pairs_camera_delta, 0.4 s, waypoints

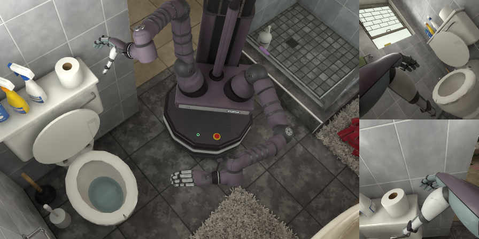R -338 -260 1476, -74 45 50, -35 -89 30, 114, tips 15 -25 137, 21 110 140, 4 109 140, -13 110 136, -28 111 118. L 11 285 1639, -76 32 57, 65 32 69, 114, tips 15 25 137, 21 -109 140, 4 -110 140, -13 -110 136, -28 -111 118. Camera 2273, 5 -46 -89

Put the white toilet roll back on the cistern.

done
